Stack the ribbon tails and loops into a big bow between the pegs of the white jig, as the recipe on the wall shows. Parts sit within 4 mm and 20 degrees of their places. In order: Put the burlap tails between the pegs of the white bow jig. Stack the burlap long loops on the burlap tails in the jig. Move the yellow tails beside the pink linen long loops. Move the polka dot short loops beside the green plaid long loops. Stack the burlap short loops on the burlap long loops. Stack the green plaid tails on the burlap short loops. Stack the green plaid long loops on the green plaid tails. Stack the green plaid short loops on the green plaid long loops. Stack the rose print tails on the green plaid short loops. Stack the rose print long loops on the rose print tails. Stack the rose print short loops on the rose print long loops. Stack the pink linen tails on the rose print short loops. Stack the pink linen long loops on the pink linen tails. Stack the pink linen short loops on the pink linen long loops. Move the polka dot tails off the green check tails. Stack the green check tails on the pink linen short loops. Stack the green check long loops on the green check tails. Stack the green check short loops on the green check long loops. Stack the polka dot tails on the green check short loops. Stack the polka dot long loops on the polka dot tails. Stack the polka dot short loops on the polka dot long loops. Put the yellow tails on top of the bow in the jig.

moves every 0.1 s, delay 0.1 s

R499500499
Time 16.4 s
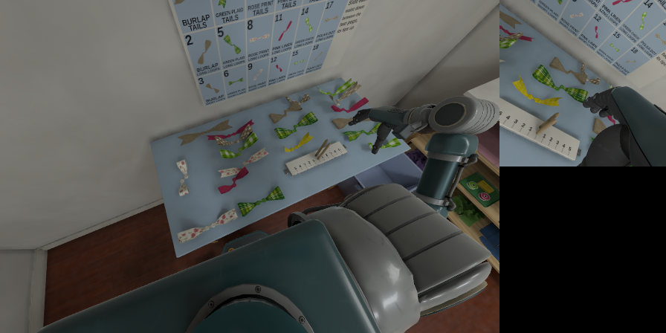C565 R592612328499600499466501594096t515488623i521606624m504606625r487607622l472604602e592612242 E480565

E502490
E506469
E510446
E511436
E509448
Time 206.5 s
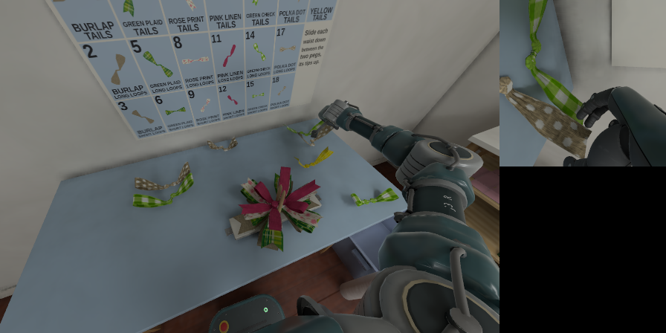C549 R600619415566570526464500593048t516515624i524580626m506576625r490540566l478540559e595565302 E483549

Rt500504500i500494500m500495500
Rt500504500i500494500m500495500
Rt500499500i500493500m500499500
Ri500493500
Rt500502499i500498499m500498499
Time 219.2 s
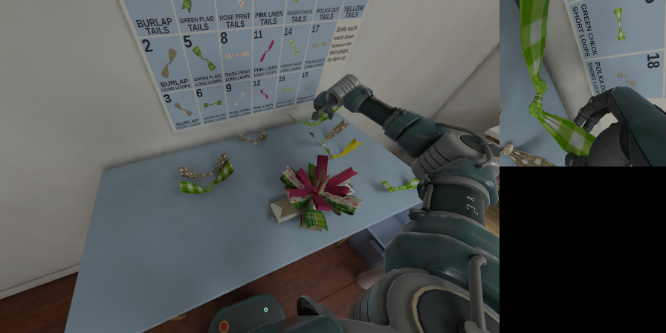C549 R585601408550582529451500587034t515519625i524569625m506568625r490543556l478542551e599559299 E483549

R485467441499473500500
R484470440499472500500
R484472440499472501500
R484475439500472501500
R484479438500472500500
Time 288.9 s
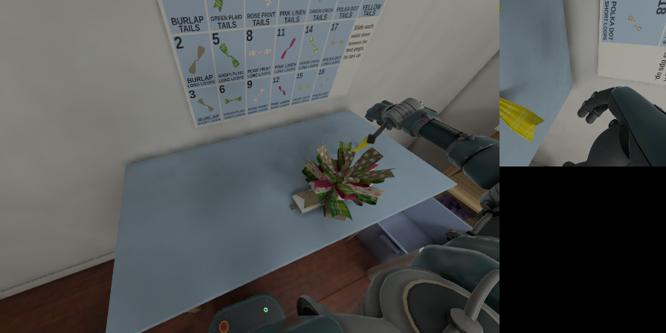C549 R639604395571564530461500592061t515509624i523585625m506585626r490540566l478540559e614557279 E483549

R498519498
R499509498
hold
hold
hold
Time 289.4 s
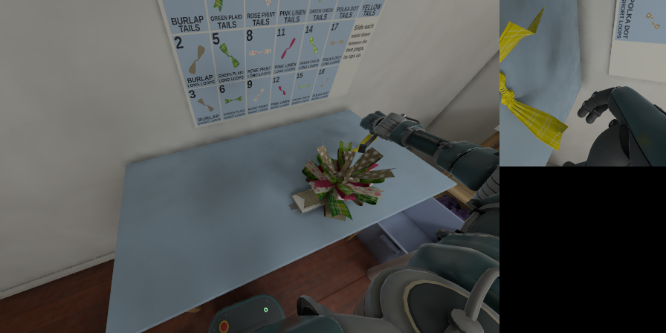C549 R639615395572563529463499593061t515509624i524585625m506585626r490540566l478540559e613558281 E483549

hold
R499508499t500503500i500497500m500497500
R499517499t500506500i500495500m500495500
R498521499i500495500m500495500
R498518498t500505500i500495500m500495500
R499511498t500504500i500495500m500494500
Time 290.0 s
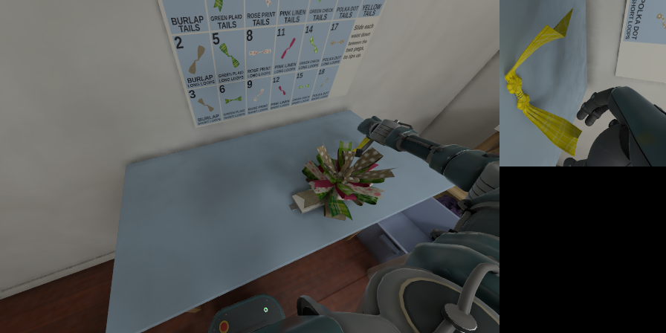C549 R638622395572563529463500593051t515514624i523580625m506580626r490540566l478540559e612560282 E483549

R499505498t500504500i500495500m500494500
Rt500504500i500495500m500494500
Rt500504500i500495500m500494500
Rt500504500i500495500m500494500
Rt500504500i500496500m500494500
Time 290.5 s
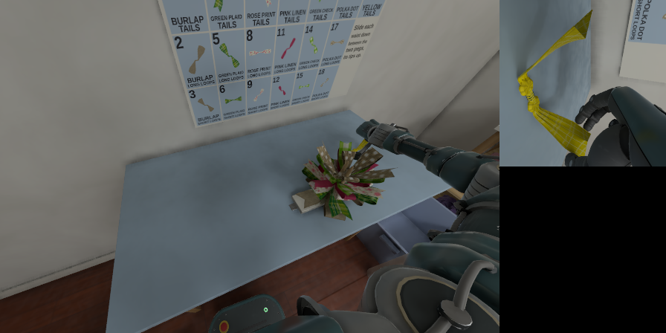C549 R638625395572563529463500593037t515519624i523572625m506571626r490540566l478540559e611561283 E483549

Rt500499500i500495500m500500499
Rt500501500i501500500m500498499
Rt500508499i500499500m500496499r500500499
Rt501514498i499497499m500493498r500500497l501500498
Rt501517496i499494498m500492497
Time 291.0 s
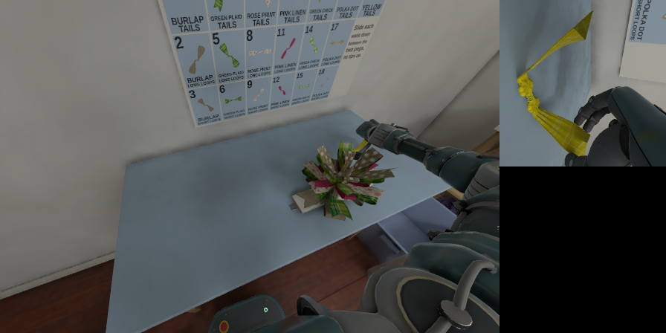C549 R638624395572563529463500593035t515520625i524570626m506569626r490541565l478540559e611561283 E483549

Rt501515497i499493498m500491497r500500497l501501497
Rt501515497i499493499m500490497r500500497
Rl500500498
Rm500491497r500500497l500500498
hold
Rr500501497l500501498
R500499498
Rr500501498l500501498
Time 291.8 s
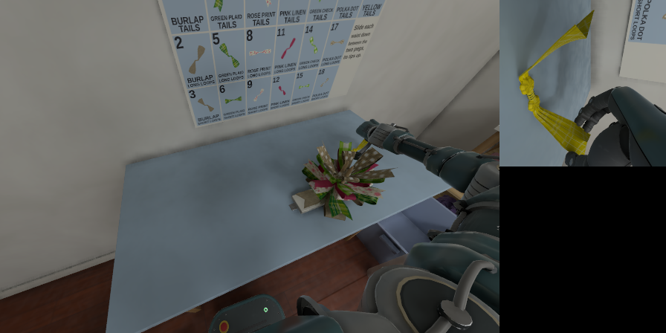C549 R639624395572563529463499593033t516521624i523569625m507568626r490541558l478541553e611561283 E483549

hold
hold
R499493498i500493498r500501499l500500499
R499487498
R499478499
R499470500
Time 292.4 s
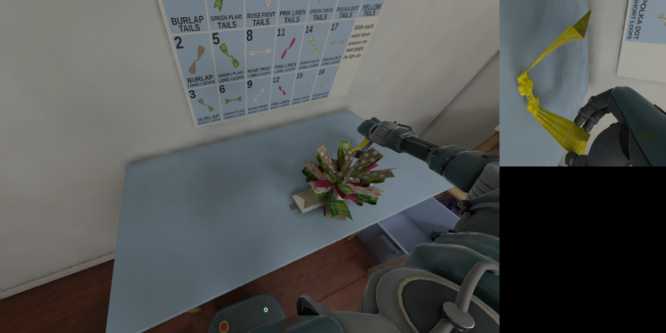C549 R639621395572563529463500593033t516520624i524569625m507568626r490542556l478542551e612560282 E483549

R500460503
R499453505
R495447499
R489445489
R481450474499500499500
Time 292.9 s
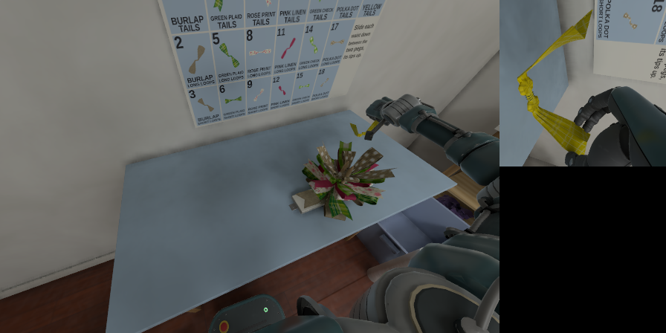C549 R638599396572563529463499593033t516520624i524569625m507568626r490542556l478542551e613556279 E483549

R473458462
R469466455
R468471452499499500500
R468475451
R467478450
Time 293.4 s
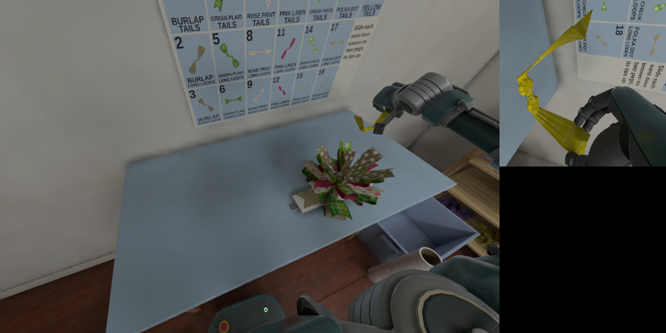C549 R623580376572563529462501592033t516520624i524569625m507568626r490542556l478542551e620552264 E483549

R466480449e506500471
R466481449499500500500e505503473
R466486448
R467493450499500500500
R475509463
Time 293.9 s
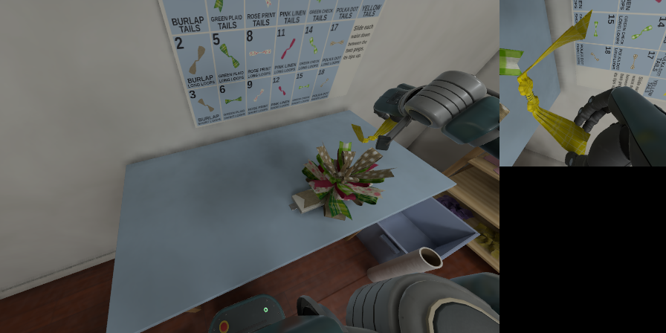C549 R605570351572563529461502592033t516520624i524569625m507568626r490542556l478542551e623552248 E483549

R486522479
R494525492
R498519498
R498510500
hold
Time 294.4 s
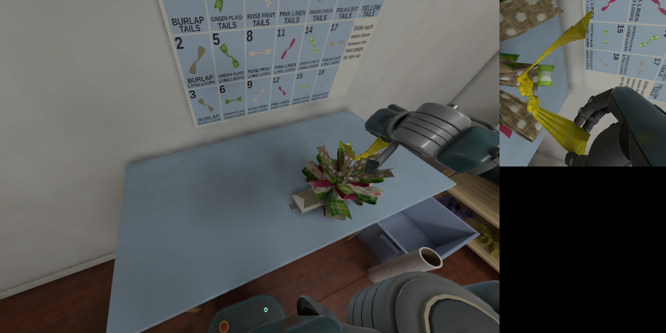C549 R600579343572563528461502592033t516520624i524569625m507568626r490542556l478542551e623551241 E483549

hold
R499500499
R499500499
R496500498
R493499497501500500500
R490500496
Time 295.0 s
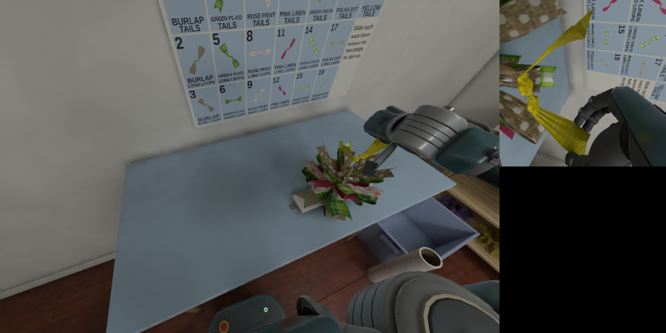C549 R600580343572563528461502592033t516520624i524569625m507568626r490542556l478542551e623551241 E483549

R490502495501500501500
R492504496501500501500
R495505497
R497510499
R498516499e501504498
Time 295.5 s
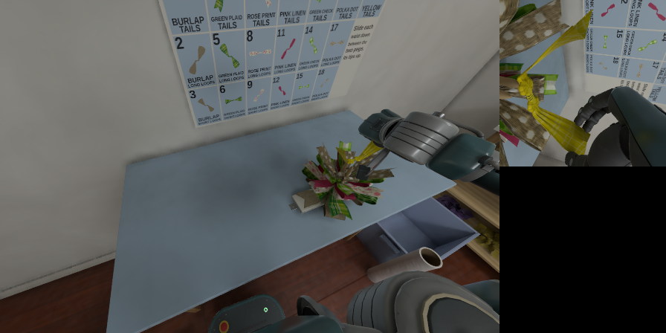C549 R596581341571563530461500592033t516520624i524569625m507568626r490542556l478542551e623551242 E483549

R499519499e500503498
R499519499
R499517499
R499513499
R499509500
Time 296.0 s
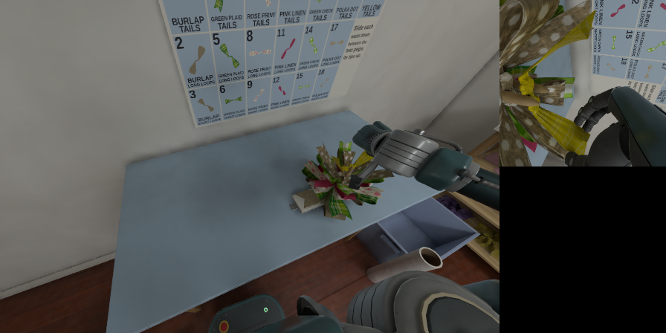C549 R596590341572563530461500592033t516520624i524569625m507568626r490542556l478542551e623551242 E483549

R499505500
hold
R499500499
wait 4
R499500500
hold
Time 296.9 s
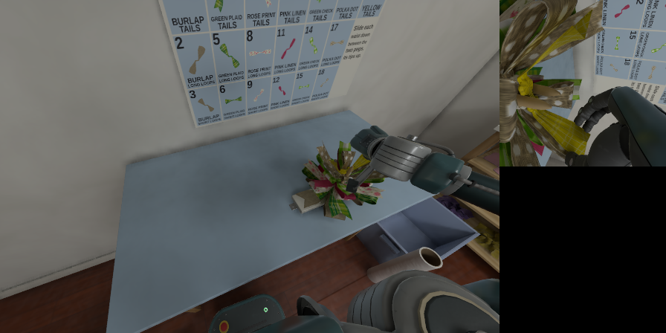C549 R596593341571563530461501592033t516520624i524569625m507568626r490542556l478542551e623551242 E483549

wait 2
R499500499t501508499i500497500m499495499
Rt499500500i500499500m500499500
Rt500499500i500501500m500501500
Rt500499500i500502500m500502500
Rt500499500i500503500m500503500
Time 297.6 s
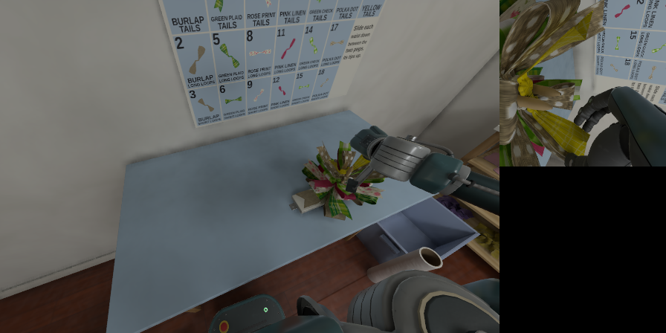C549 R596594341571563530461501592036t515518625i524569625m507569626r490542556l478542551e623551242 E483549

R499497500t500498500i500503500m500503500
R499493500t500493500i500508500m500510500r500499502l500499501
R499488499t500488500i500513500m500514499r500498506l501498505
R499480499t500484500i500517500m500517499l500499504
R499471499t500483500i499518500m500517500l500499503
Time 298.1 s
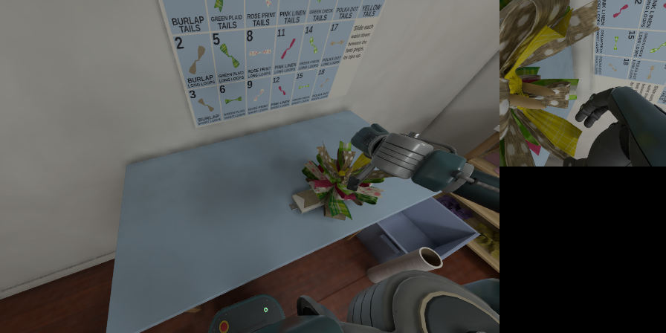C549 R596591341571563530461501592053t515512625i524579626m507580626r490541559l478540553e623551242 E483549

R499460499t500483499i499518500m500517500r500500502l500500502
R499453499t500487498m500515500r500500502
R499447499i500508498r500500502l501500502e500505510
R499445500i500504499r500500502e500506516
R499450500r500500502l500500502
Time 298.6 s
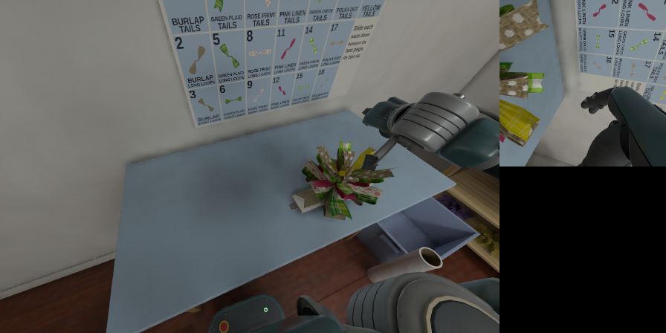C549 R596570341571564530461500592096t515489623i523603625m507605626r490540564l478540557e623552244 E483549

R499461499
R499473499l500500501
R499481499
R498490499
hold
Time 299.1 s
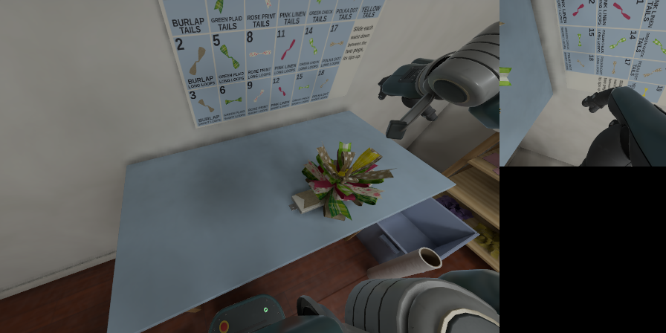C549 R596552342571564530461500592096t515488623i524606624m507606626r490540566l478539559e622553252 E483549

hold
hold
hold
hold
hold
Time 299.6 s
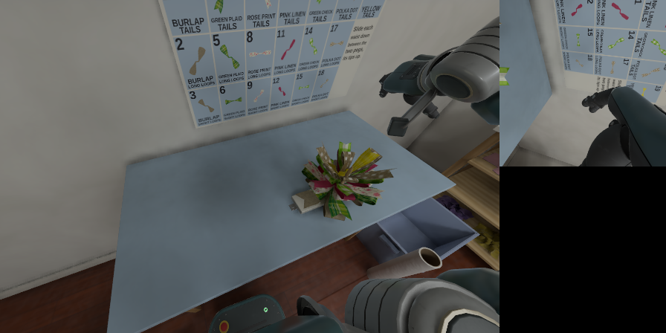C549 R596552342571563530461500592096t515488623i524606624m507606626r490540566l478539559e622553253 E483549

hold
hold
hold
hold
hold
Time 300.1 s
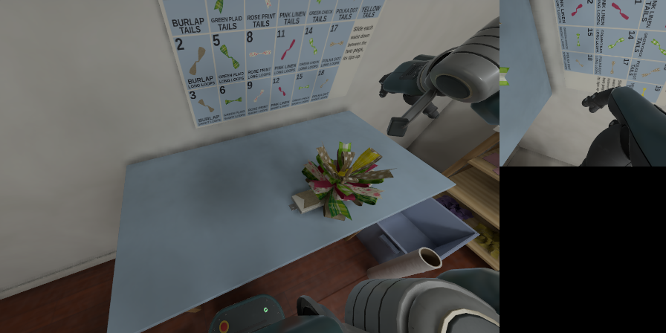C549 R596552342571563530461500592096t515488623i524606624m507606626r490540566l478539559e622553253 E483549

done
